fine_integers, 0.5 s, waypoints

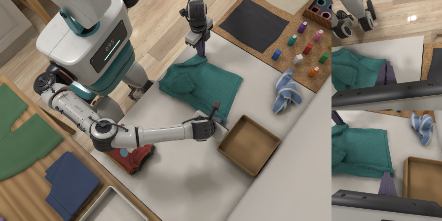R 609 16 19, 6 50 -87, 99 -14 -1, 0. L 394 262 26, 11 -2 -99, 13 99 0, 3. Base. Camera 692 -330 1065, -26 25 -93, 85 52 -10
60925,1614,1907,-20667,-17983,-5477,0,39418,26196,2627,1915,30286,-131,323,0,0,0

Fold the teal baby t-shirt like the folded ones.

61107,33,1909,-20685,-17984,-5453,41,38853,26075,2725,1518,30308,-110,199,-11,0,0
